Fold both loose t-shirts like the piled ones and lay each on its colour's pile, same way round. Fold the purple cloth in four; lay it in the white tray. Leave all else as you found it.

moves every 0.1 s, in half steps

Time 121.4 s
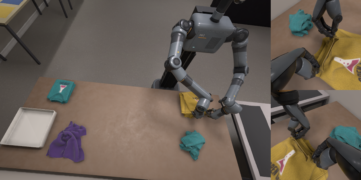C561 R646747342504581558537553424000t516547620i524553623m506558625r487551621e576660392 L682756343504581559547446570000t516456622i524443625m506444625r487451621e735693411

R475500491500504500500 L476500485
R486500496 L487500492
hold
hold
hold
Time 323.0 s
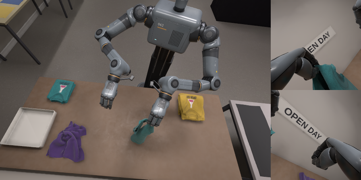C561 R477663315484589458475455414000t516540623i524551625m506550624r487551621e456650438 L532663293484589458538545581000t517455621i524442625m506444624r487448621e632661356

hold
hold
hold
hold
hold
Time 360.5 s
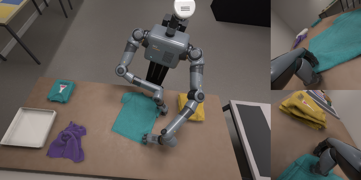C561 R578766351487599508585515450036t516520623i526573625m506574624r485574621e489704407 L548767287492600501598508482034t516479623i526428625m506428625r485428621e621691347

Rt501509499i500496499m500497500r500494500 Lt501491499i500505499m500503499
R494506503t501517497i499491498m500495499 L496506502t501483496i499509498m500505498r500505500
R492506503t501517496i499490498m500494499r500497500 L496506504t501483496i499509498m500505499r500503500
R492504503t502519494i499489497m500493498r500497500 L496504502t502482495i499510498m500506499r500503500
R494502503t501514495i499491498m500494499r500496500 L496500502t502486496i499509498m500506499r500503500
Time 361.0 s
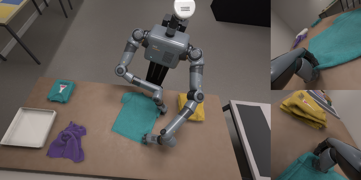C561 R577767351487599508585515450007t518540619i525562622m506566623r486567621e488704408 L547768287492600502598508482005t518459619i525439623m506435623r486436621e620692347

R496502504t501508498m500495499r500496500 L496498502t501491497m500505499r500504500
R496500504t500504499m500496500r500496500 L496500502t500496499m500504500r500504500
R496500504t500503499r500496500 L496500500t500498500i500505499r500504500
R496500502t500503499i500495499m500497500r500496500 L496500500t500499500r500503500
R496500502t500503500 L496500502t500499500i500504499m500501500r500503500
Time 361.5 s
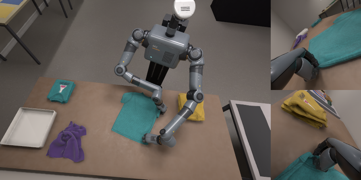C561 R575767352487599508585516450000t518543619i525560623m506561623r486561621e487704409 L546768288492600502598508482000t518457620i525441623m506441623r486441621e620692347

R496502504t501506499i500494499m500497500 Lt500498500i500505499m500502500
R496502504t501510497i499491498m500496500r500498500 L498502502r500502500
R496502504t502513495i499490497m500495499r500498500 L496502502t501494498i499507498m500502500
R494504503t502514494i499488496m500494498r500497500 L496500500t501489496i499510497m500504499r500502500
R494504503t502513495i499489496r500497500 L496500500i499509497
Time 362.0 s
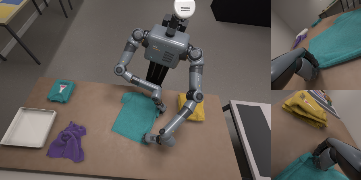C561 R575767353487599508585515450000t518544620i525559624m506559624r487557621e486704409 L545768288492600502598508482000t518457620i524442624m506444623r487444621e619692347

Rt501510496i499490497 Lt501490496
Rt501509497i499491497m500496499 Lt501492497i499508497r500502500
Rt501510496i499490497 Lt501491497i499509497
Rt502513494i499488496m500495498r500499500 Lt501489496i499510497m500503499
R496504502t502516493i499487495m500493497 Lt502486494i499512496m500504499
Rt502518492i499486495 Lt502482492i499514494m500505498
Rm500493497 Li499515494m500506498r500501500
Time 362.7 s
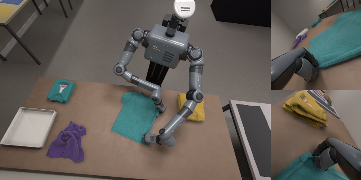C561 R574767353487599508585515450000t517544621i525559624m506558624r487555621e485704410 L545768288492600502598508482000t517456621i524443624m506445623r487447621e619692347

Ri499485494r500499500 Lt503481491
Rt503519491m500492497
Lt503481491i499515494m500506498r500501500
hold
Rr500499500 Li499516494
Ri499484494 Lt503480491m500506497
Lr500501500
Lm500507497
L498502500i499516493
R496498502500500498500 L496496502500500498500t503479490i499517493r500501500
R492488503498500496500 L494488503500500496500
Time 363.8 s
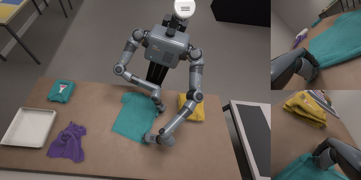C561 R573766353488599508586514450000t517544621i525558624m506558624r487553621e485704410 L544767288493600502598507482000t517456621i524443625m506446624r487449621e619691347

R487476505495500493500 L487476505499500494500
R483470508495500491500 L483468506497500492500
R483468510495500489500 L481468510497500490500e502478486
R481470510493500489500 L481472510499500490500
R477476509493500489500 L479476510499502490500
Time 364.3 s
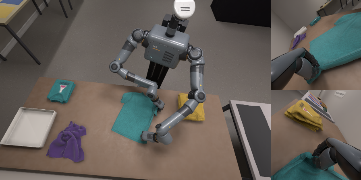C561 R569759355497600502586504450000t517544621i525558624m506558624r487553621e477703415 L540760290501600500598499482000t517456621i524443625m506446624r487450621e620687345

R475478509495500489500 L475480511499502490500
R473478511495500489500 L470480513497500490500
R470480515493500489500 L468482514497500488500
R468486514493500489500 L468486514497500488500
R466492514493500487500m500492496 L468492514497500488500
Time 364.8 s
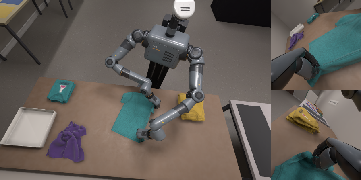C561 R562754358507600496586492450000t517544621i525558624m506558624r487553621e467701425 L532755293512599498598488482000t517456621i524443625m506446624r487450621e615684344

R466500514493500487500 L466498514497500488500
R466506514493500487500 L466506516497500488500
R466510514493500487500 L466510516497500488500
R466514514493500487500 L468514514497500488500
R470516513493500489500 L470516513497500488500
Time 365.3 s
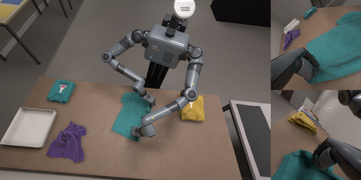C561 R553756362519598489584478451000t517544621i525559624m506558624r487553621e460699437 L524757297523597496596476482000t517456621i524443625m506446624r487450621e603682345

R474520513493500489500r500499500 L472520513497500488500
R477526511493500487500 L475524511499500490500
R479528510493500487500 L479530510499500490500
R483526506493500489500 L485528508497500490500
R489522505497500494500 L489520505497502492500
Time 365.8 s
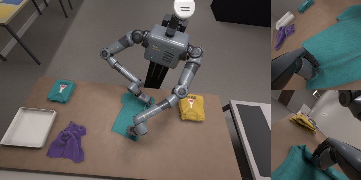C561 R548762364529594483581466452000t517544621i525559625m506558624r487552621e456696444 L519763299533594494593466483000t517456621i524443625m506445624r487450621e589683350

R496510502498500498500 L496510502
hold
hold
L500500500
hold
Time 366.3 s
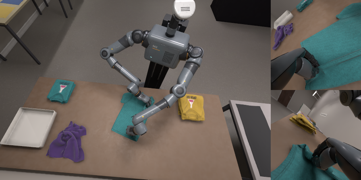C561 R548763364529594483581466452000t517544621i525559625m506558624r487552621e456696444 L519764299534594494592466482000t517456621i524443625m506445624r487450621e586683352

Rt503517493i499485495m500492497
R500500500502500502500t502513495i499488496m500494498 L500498500502500502500t502486494i499513495m500505498r500499500
R500500500t502511496i499489496 L500496502501498506500t501499500i500504498m500499500r499494500
R500498500503500506500t501507498i499492497m500496498r500502500 L500496502501498510500t500509502i500498500m500496501r499493500
R500498500505500509500t500498501i500497499m500500499r500505500 L500496502503500512500r499493500
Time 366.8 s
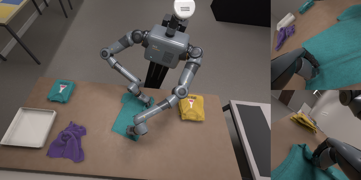C561 R548763364527595484582469452000t517543621i525558625m506557625r487553621e456696444 L518764300530595495594469483000t517458622i524443625m506444624r487445621e590684350

R500496498505500509500t500489502i500503500m500504500r499507499 L498496502502500514500t500513502i501494500m500493500r499492500
R500496498505500509500t500491502i500502500m500502500 L500498502502500514500t500506501i500497500m500497500r500496500
R502496498507500511500t500487501i501507500m500507500r499508500 L500498502502500516500t500506500i500495500m500495500r499494500e529504489
R504496498507500513500t500496500i500502500m500502500r500503500 L500498500504500517500t500502500i500498500m500498500r500498500
R504494498507500513500t500494500i501506500m500506500r499507500 L500500498504500517500t500505500i500495500m500495500r500495500
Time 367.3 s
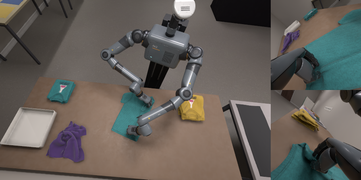C561 R548762364517598491585481450016t517530623i525563625m506563625r486562621e458697441 L517764300515599498597485482017t517470623i525436625m506437625r486436621e597686348

R504494498507500513500t500499500i500502500m500502500r500503500 L498500500504500519500t500502500i500498500m500498500r500498500
R504494498507500513500t500494500i501506500m500506500r499506500 L498498500502500518500t500505500i500495500m500495500r500495500
R504494500507500513500t500498500i500502500m500502500r500502500 L500498498502498516500t500502500i500498500m500498500r500498500
R506490499509500513500t500494500i501506500m500505500r500505500 L498498498504500517500t500504500i500496500m500496500r500496500
R508488499509500513500t500498500i500502500m500502500r500502500 L498500500504500519500t500502500i500498500m500498500
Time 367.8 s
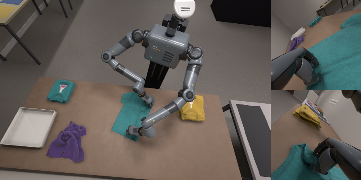C561 R548760364505600498586495449029t517524623i526570625m506569625r485570621e459697436 L516764300499600501598501481028t517475623i526431625m506431625r485431621e602689348

R508486497508500515500t500494500i501505500m500506500r499506500 L492500499504500519500t500503500i500497500m500497500r500497500
R509484495508500515500t500498500i500502500m500502500r500502500 L490500499504498517500
R507484495509500513500t500495500i500505500m500505500r500505500 L484498500502500514500i500499500
R506488497507500511500t500498500i500502500m500502500r500502500 L482500502501500510500
R506490497505500509500t500496500i500503500m500503500r500503500 L477500505501500506500
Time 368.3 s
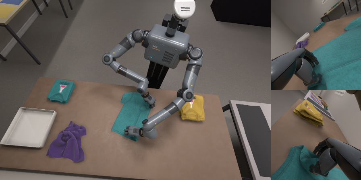C561 R550757363493600505586509450039t517519623i526575625m506575625r485575621e462696428 L512764301486599503597514482032t517477623i526429625m506429625r485429621e602692350

R506492497503500506500 L473500507
R504492496504500504500t500497500i500502500m500502500r500502500 L471498507500500502500
R504492496504500504500i500502500m500502500r500502500 L471500509500500504500
R504492496501500506500t500498500i500502500m500502500r500502500 L475500509
R506494497501500506500i500502500r500502500 L481498508
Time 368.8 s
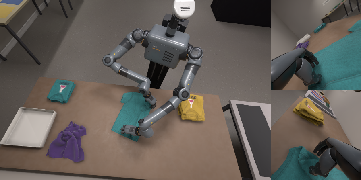C561 R551755362487599507585515450045t517516623i526578625m506578625r485578621e464695423 L504764303484599503597517481032t517477623i526429625m506429625r485429621e595691352

R506496497504500504500m500501500 L487494507
R504496498t500499500i500501500m500501500r500501500 L491490507
R504494498502500504500t500499500 L493482505500500498500
R504494498502500504500t500498500i500501500m500501500r500501500 L495476505
R504496498502500504500 L495470507500500498500e520486484
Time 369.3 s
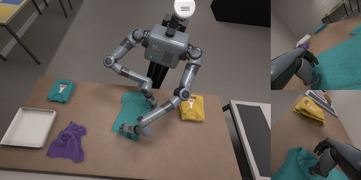C561 R552754362484598510585519450048t517514623i526579625m506579625r485579621e466694420 L502759304485599503597516482032t517477623i526429625m506429625r485429621e596691351

R504496498502500502500i500501500m500501500r500501500e504494486 L497470508500500496500e520484486
R506496499502500502500 L500472504
L500478502
L500488502
R500500500
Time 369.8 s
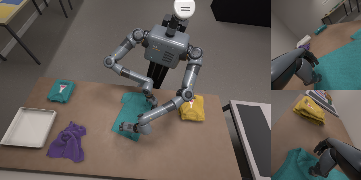C561 R553753362483598510584520451049t517514623i527579625m506580625r484580621e466693418 L502754305486599503597514482032t517477623i526429625m506429625r485429621e600688348

hold
hold
R500504496502502504500
R501508490505502507500
R504514486507504511500
R504520486509506513500
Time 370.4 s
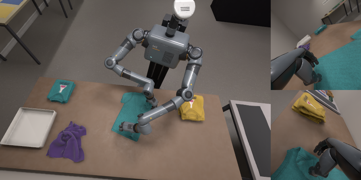C561 R553755360478597514583526450049t517514623i527579625m506580625r484580621e469693415 L502754305486599503597514482032t517477623i526429625m506429625r485429621e599688348

R501526490509506513500
R499526494507504513500
R492526499505502509500
R481522504503502506500
R473512509
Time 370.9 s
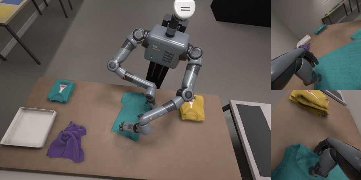C561 R551761359469593521578537449049t517514623i527579625m506580625r484580621e473694411 L502754305486599503597514482032t517477623i526429625m506429625r485429621e600688348

R468502512
R466496516
R466492516498500498500
R466492516
R468492516498500496500
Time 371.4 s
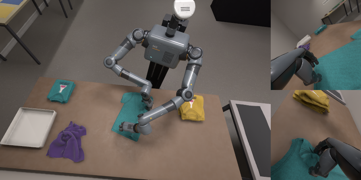C561 R542761363470593520578536448049t517514623i527580625m506580625r484580621e466692418 L502754305486599503597514482032t517477623i526429625m506429625r485429621e600688348

R468494516498498496500
R468496516498500498500
R468498518498500498500
R468498518498500496500
R466498516498500496500
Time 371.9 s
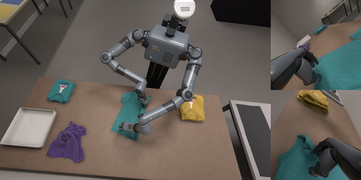C561 R533760367473595518579532448050t517514623i527580625m506580625r484580621e459690427 L502754305486599503597514482032t517477623i526429625m506429625r485429621e600688348

R466500516498500498500
R466504514498500498500
R466508514498500496500
R466508514498500496500
R466506514498500498500t500501500r500498500
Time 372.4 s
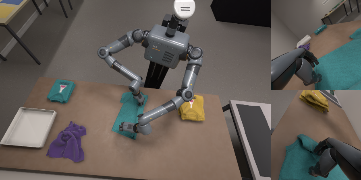C561 R524761371477596516580528447050t517514623i527580625m506580625r484580621e453686436 L502754305486599503597514482032t517477623i526429625m506429625r485429621e600688348

R466506514498500498500i500499500m500499500r500499500 L496496504498498498500
R464506516496500498500i500499500r500498500e484478530 L493492507498498496500
R466502514496500496500t500505500i500498500m500498500r500495500 L486488513499498494500
R468500514498500496500t500502500i500498500m500498500r500499500 L484486518499496494500
R473494511497500494500t500504500i500498500r500496500 L480484518499496494500
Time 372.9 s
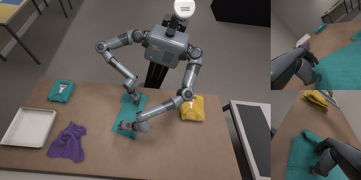C561 R515762375480597513581524447045t517517624i526578625m506578625r485576621e449681445 L499752308490599502598510484032t517477623i526429625m506429625r485429621e599686348

R477484509495500491500t500499500i500499500r500501500 L482486516499496494500
R481474508493500491500t500499500i500499500m500499500 L480486518499496492500
R483466508493500491500t501500500r500501500 L480488518499496492500
R483462508495500489500t500501500i500499500m500499500 L478488518499496494500
R483464508495500489500t500501500 L480490516499496494500
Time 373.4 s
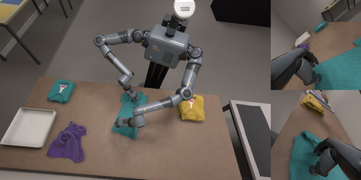C561 R510755377488599508583514446043t517517624i526577625m506577625r485576621e446672453 L494748312497600501599503488032t517477623i526429625m506429625r485429621e596684348

R481466508493500489500t500504500i500497500m500498500 L478490516499496494500
R477472509493498489500t499500500i500499500m500499500r500499500 L478492516501496494500t500501500i500499500m500499500r500499500
R475476511493498487500t500501500 L478492516501496494500
R472478513493498487500m500499500 L476492513499498494500
R470480513491498487500 L478494514499498494500
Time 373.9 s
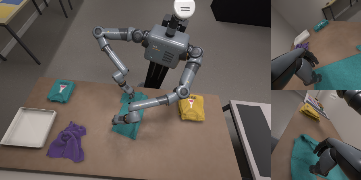C561 R505748380498600502584502446040t517519624i526575625m506575625r485575621e445662462 L489746315502600500600498491033t516478623i526428625m506428625r485428621e590681349

R470480513491498487500i500499500r500499500 L476494515500498496500
R468482514493498487500 L476494513500498496500
R468484514493498489500 L476494513498498496500
R473488511495498491500 L481496510498498496500
R479490508497498494500 L485498506
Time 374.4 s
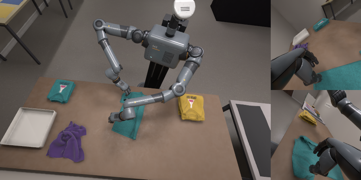C561 R497743383510599493585488448039t517519624i526574625m506574625r485574621e447653470 L482744319507600500600493493034t516478623i526428625m506428625r485428621e583679352

L491500505500500498500
R498498502500500498500
hold
R500500500
L502500500t500501500
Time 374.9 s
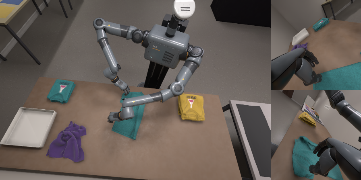C561 R496742384512599493585486448039t517519624i526574625m506574625r485574621e447653471 L481744320507600500599493493034t516478623i526428625m506428625r485428621e581679353

L508500503e513494489
L517500508500500498500i500499500m500499500r500499500
L529498513498502496500t500501500
L536498518499504494500t500502500i500498500m500498500r500498500
L538500519501504494500
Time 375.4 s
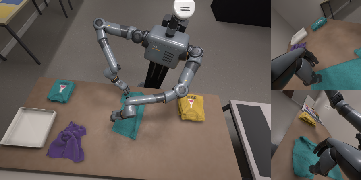C561 R496742384512599493585486449039t517519624i526574625m506574625r485574621e447653471 L487744322510599499599490492036t516479623i526427625m506427625r485427621e588678349

L538502519501504494500i500498500m500498500r500498500
L536502518499504494500
L536500520499504494500t500502500
L536502520501504494500i500499500m500499500r500499500
L536502518501504492500i500499500m500499500r500499500
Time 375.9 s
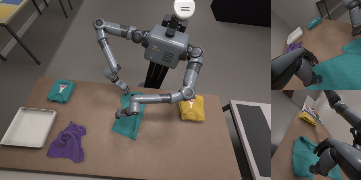C561 R496742384512599493585486448039t517519624i526574625m506574625r485574621e447653471 L497745327515599498598485489040t516482623i526425625m506425625r485425621e598678345

L534502518501504492500i500499500m500499500r500499500
L532502518499504494500t501502500i500498500m500498500r500498500
L534504520499504494500
L534504520501504494500t500502500r500498500
L534504518501504494500i500499500m500499500
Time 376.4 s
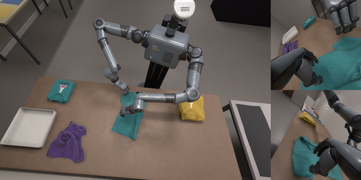C561 R496742384512599493585486448039t517519624i526574625m506574625r485574621e447653471 L506746332521598497597479485044t517484623i526423625m506423625r485422621e606678343

L532506518499504492500t500501500i500499500
L532508520499504492500t500501500e519488494
L534510522499504492500t500501500i500499500m500499500r500499500e519488494
L534512522499504492500e518498498
L534516522499504492500t500501500i500499500m500499500r500499500
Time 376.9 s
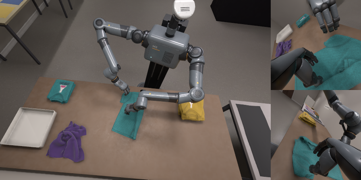C561 R496742384512599493585486448039t517519624i526574625m506574625r485574621e447653471 L516748337528596495594472482047t517485623i526422625m506421625r485421621e611677342

L531518524499504492500t500501500
L530520522499506490500t500501500i500499500m500499500r500499500
L528524517499506490500t500501500
L524528515499504492500
L519534510499502492500
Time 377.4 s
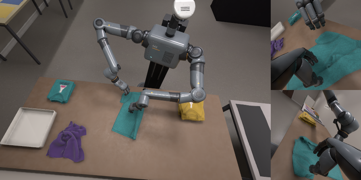C561 R496742384512599493585486448039t517519624i526574625m506574625r485574621e447653471 L524754343535593492591464479049t517486623i526421625m506420625r484420621e614678342

L513534506499502494500
L506522503
hold
hold
hold
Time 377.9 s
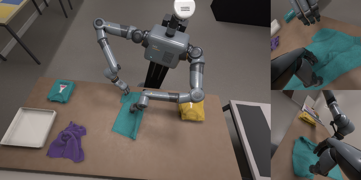C561 R496742384512599493585486448039t517519624i526574625m506574625r485574621e447653471 L525759343538592491590461478049t517486623i526421625m506420625r484420621e614680343

L504514500498500498500
L510526499498500496500
L523520495
L532504488
L538496484
